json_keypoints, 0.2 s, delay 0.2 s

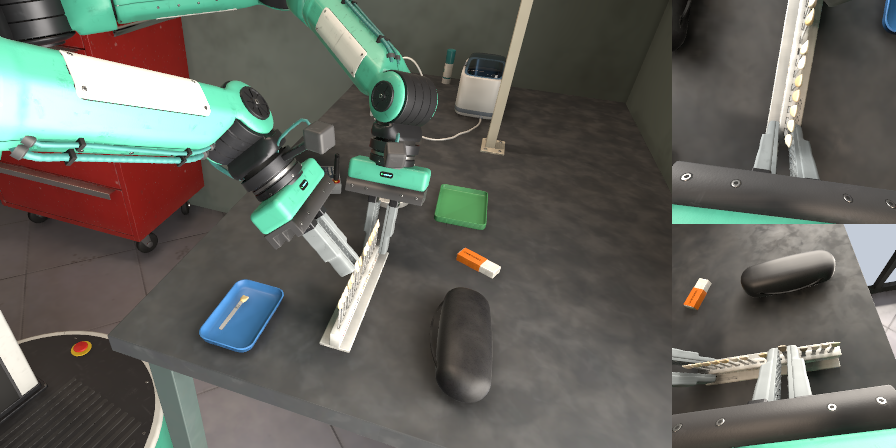R 637 219 77, 67 13 -74, 19 -98 0, 8. L 629 339 22, 6 -34 -94, -98 -19 0, 12. Camera 827 -174 438, -38 72 -58, 87 49 4
{"right": {"points": [557.5, 203.6, 165.1, 634.7, 232.8, 76.8, 640.1, 205.2, 76.9]}, "left": {"points": [621.0, 380.0, 134.7, 612.9, 336.0, 22.2, 644.3, 342.0, 22.2]}}

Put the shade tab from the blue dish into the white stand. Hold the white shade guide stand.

{"right": {"points": [558.0, 203.3, 161.9, 635.2, 232.6, 73.7, 640.7, 204.7, 73.7]}, "left": {"points": [621.0, 379.9, 134.7, 618.8, 337.1, 22.1, 638.6, 340.8, 22.1]}}
